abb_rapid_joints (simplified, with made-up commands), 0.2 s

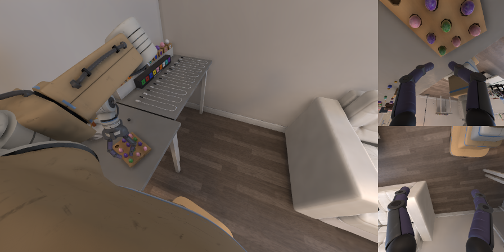R joints -22 139 32 114 -68 39 55, 340 -376 302, 0 0 -100, 0 100 0, 126, tips 0 -74 146, 0 74 147. L joints 102 8 119 123 63 14 -80, 158 418 78, -26 -27 -93, 73 -69 0, 30, tips 0 24 146, 0 -23 147. Torso joints 481. Base. Head 32 50. Camera 88 40 586, 54 34 -77, 53 -85 0
T_ROB_R: MoveAbsJ [-21.8,138.7,31.5,113.5,-67.8,38.6,55.0], v10, fine, tool0;
T_ROB_R: g_MoveTo 126.1;
T_ROB_R: Set_thumb [0.0,-74.4,146.1];
T_ROB_R: Set_index [0.0,73.6,146.7];
T_ROB_L: MoveAbsJ [101.9,8.0,118.7,123.4,62.8,14.4,-79.9], v10, fine, tool0;
T_ROB_L: g_MoveTo 29.7;
T_ROB_L: Set_thumb [0.0,23.7,146.0];
T_ROB_L: Set_index [0.0,-22.6,146.6];
Set_torso [480.9];
Set_base [0.0,0.0,0.0];
Set_head [32.0,50.0];

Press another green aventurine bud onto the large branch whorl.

T_ROB_L: MoveAbsJ [101.1,6.0,119.9,123.4,62.4,13.4,-80.2], v50, fine, tool0;
T_ROB_L: Set_thumb [0.0,23.8,146.0];
T_ROB_L: Set_index [0.0,-23.4,146.2];
Set_head [31.9,50.0];
